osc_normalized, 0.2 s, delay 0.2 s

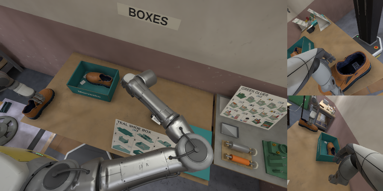R 558 -293 357, 0 0 -100, 50 87 0, 46, tips 13 19 134, 25 82 136, 6 82 136, -12 82 131. L 411 395 111, 0 17 -99, 2 99 17, 104, tips 9 9 133, 25 -112 135, 6 -112 135, -11 -112 132. Base. Camera 178 -417 1062, 46 3 -89, 23 -97 9

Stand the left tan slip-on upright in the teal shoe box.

[0.000, 0.000, 0.000, 0.000, 0.000, 0.000, 0.11, 0.000, 0.000, 0.000, 0.000, 0.000, 0.000, 0.000, 0.000, 0.000, 0.000, 0.000, 0.000, -0.001, 0.000, -0.058, 0.000, 0.000, 0.000, -1.00, 0.000, 0.000, 0.000, 0.000, 0.000, 0.000, 0.000, 0.000, 0.000, 0.000, 0.000, 0.000, 0.000, 0.000, 0.000]
